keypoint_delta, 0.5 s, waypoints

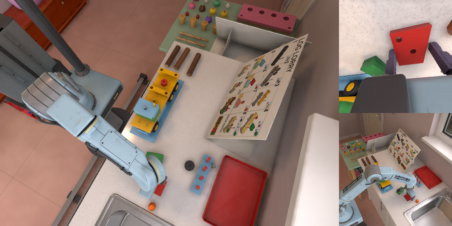R -94 754 44, 1 100 0, -43 0 -90, 65. Base. Camera 769, -6 92 38, 100 6 0

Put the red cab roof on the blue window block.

R500500500493501484508501516 B500500500
